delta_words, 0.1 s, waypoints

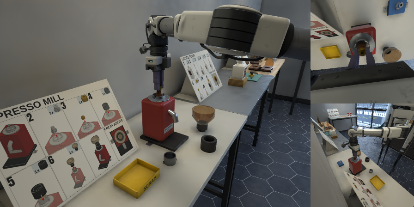R 12 239 764, 0 100 -1, 52 1 86, 20. Camera 471, 0 38 93, 100 1 0

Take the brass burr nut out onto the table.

R away 1 ccw 16 close 20
